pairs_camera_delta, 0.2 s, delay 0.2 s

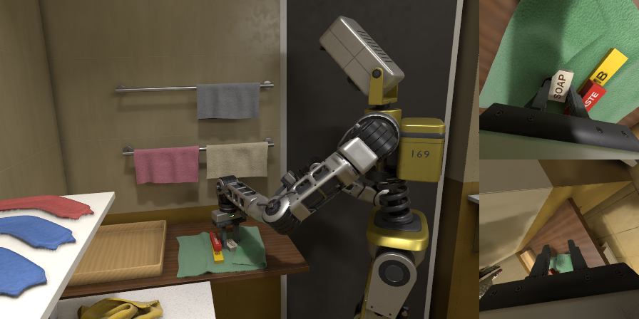R 156 166 1374, -65 67 35, 70 71 -4, 34. L -33 289 1189, 3 97 23, -88 13 -45, 33. Base. Camera 571, -3 -97 -23

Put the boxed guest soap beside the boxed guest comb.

L: position x=-3 y=-17 z=-8 rotation rx=+0.1 ry=+0.7 rz=+0.2 grip=-5 | base forward=+0 left=+0 turn_left=+0.0
